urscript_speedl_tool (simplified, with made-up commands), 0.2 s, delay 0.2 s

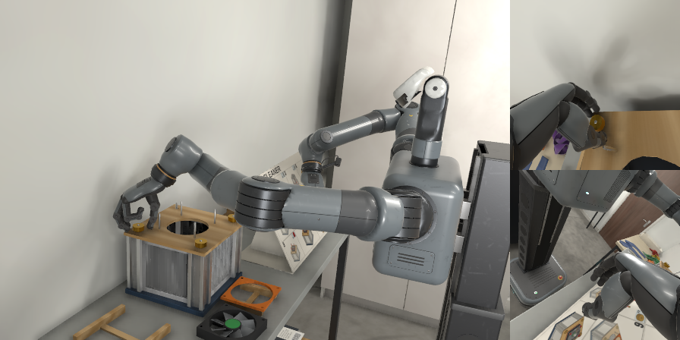R 219 562 1386, 0 100 0, -1 0 -100, 44, tips 17 16 123, 26 77 124, 6 77 124, -13 40 66. L -266 503 1127, -1 100 1, 98 0 19, 39, tips 17 -18 123, 26 -74 124, 6 -74 124, -13 -40 66. Base. Camera 697, 2 29 96, 100 -6 0

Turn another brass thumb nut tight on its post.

right: speedl(in_tool([0.000, 0.000, 0.000, 0.00, 0.00, 0.00]), a=5)
right: rq_move(136)
right: set_thumb([0.000, 0.000, 0.000])
right: set_index([0.000, 0.000, 0.000])
right: set_middle([0.000, 0.000, 0.000])
right: set_ring([0.000, 0.000, 0.000])
left: speedl(in_tool([-0.002, 0.003, -0.004, 0.00, -0.01, 0.03]), a=5)
left: rq_move(182)
left: set_thumb([0.000, -0.006, 0.000])
left: set_index([-0.001, 0.013, 0.000])
left: set_middle([0.000, 0.017, 0.000])
left: set_ring([0.000, 0.000, 0.000])
set_base([0.000, 0.000, 0.00])
